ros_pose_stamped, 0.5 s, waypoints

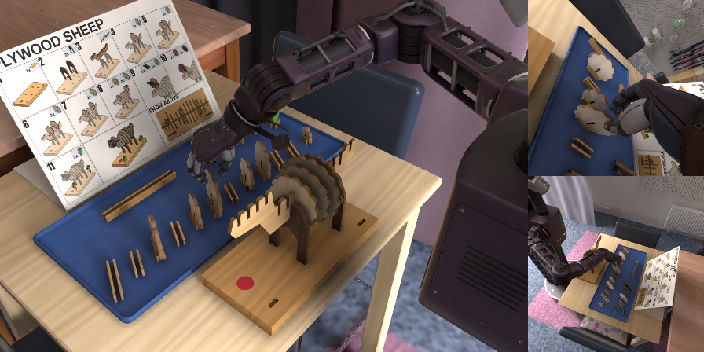R 540 5 97, 21 -11 -97, 46 89 0, 17, tips 12 25 105, 19 55 105, 6 55 105, -8 34 55, -18 33 50. Base. Camera -8 492 712, 50 -57 -65, -75 -66 0
pose: {position: {x: 0.5396, y: 0.0053, z: 0.0974}, orientation: {x: 0.236, y: 0.964, z: -0.029, w: 0.117}}
gripper: {position: 0.0169}
thumb: {thumb_x: 0.0121, thumb_y: 0.0253, thumb_z: 0.1049}
index: {index_x: 0.0195, index_y: 0.0547, index_z: 0.1052}
middle: {middle_x: 0.0055, middle_y: 0.0549, middle_z: 0.1052}
ring: {ring_x: -0.0083, ring_y: 0.0338, ring_z: 0.0555}
little: {little_x: -0.0181, little_y: 0.0327, little_z: 0.0500}
base: {forward: 0.0000, left: 0.0000, turn_left: 0.000}

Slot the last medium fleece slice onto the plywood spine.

pose: {position: {x: 0.5398, y: 0.0053, z: 0.0879}, orientation: {x: 0.236, y: 0.964, z: -0.029, w: 0.118}}
gripper: {position: 0.0113}
thumb: {thumb_x: 0.0130, thumb_y: 0.0326, thumb_z: 0.1039}
index: {index_x: 0.0186, index_y: 0.0525, index_z: 0.1051}
middle: {middle_x: 0.0042, middle_y: 0.0505, middle_z: 0.1042}
ring: {ring_x: -0.0083, ring_y: 0.0341, ring_z: 0.0557}
little: {little_x: -0.0180, little_y: 0.0329, little_z: 0.0502}
